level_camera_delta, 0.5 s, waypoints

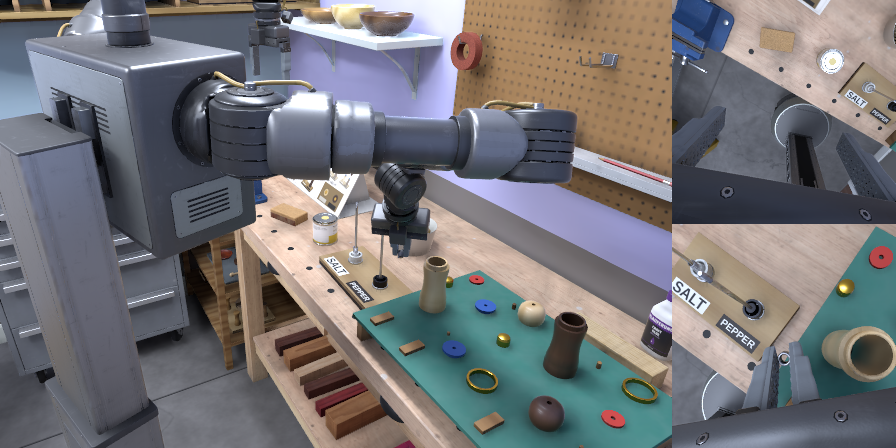R 142 543 947, 11 91 41, 97 0 -26, 12. L -170 258 1373, 0 100 0, 72 0 -69, 110. Base. Camera 725, 0 45 89, 100 -1 0

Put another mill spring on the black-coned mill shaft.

R470459600500487500496 L500500500500500500500 B500500500
